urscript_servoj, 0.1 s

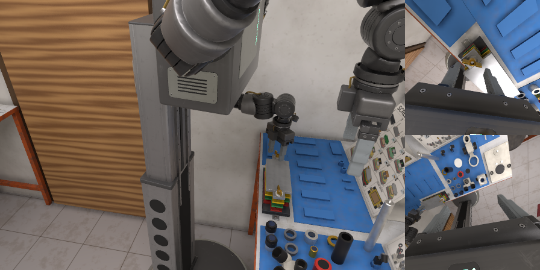R joints 133 34 -123 138 -60 18 -171, 380 -240 481, 0 0 -100, 0 -100 0, 110. L joints -27 2 -5 126 8 -100 44, 233 244 111, -1 -3 -100, 72 -70 2, 54. Torso joints 929. Base. Camera 267 -738 775, -28 80 -53, 94 34 1
servoj([2.3226, 0.6003, -2.1495, 2.4158, -1.0500, 0.3226, -2.9916]) # right
rq_move(0) # right
servoj([-0.4735, 0.0368, -0.0949, 2.2062, 0.1319, -1.7382, 0.7699]) # left
rq_move(130) # left
set_torso([0.929])
set_base([0.000, 0.000, 0.0000])

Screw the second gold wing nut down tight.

servoj([2.3212, 0.5995, -2.1502, 2.4125, -1.0503, 0.3229, -2.9943]) # right
servoj([-0.4468, 0.0457, -0.1284, 2.2016, 0.1245, -1.7577, 0.8648]) # left
set_base([0.000, 0.000, 0.0003])
